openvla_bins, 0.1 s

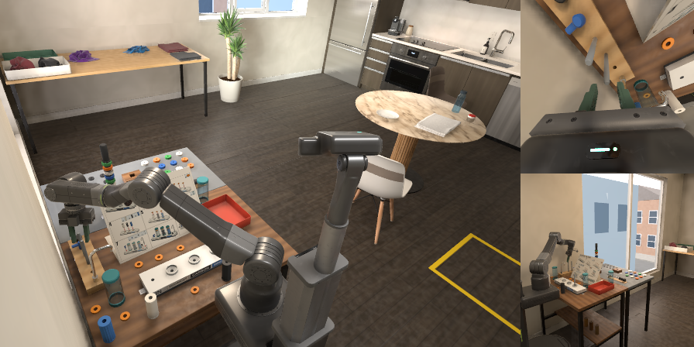R -683 249 1264, -4 94 33, 99 -1 16, 36. Base. Camera 1141, 8 -83 -56

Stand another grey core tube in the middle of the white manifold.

127 136 133 128 128 128 62 128 128 128
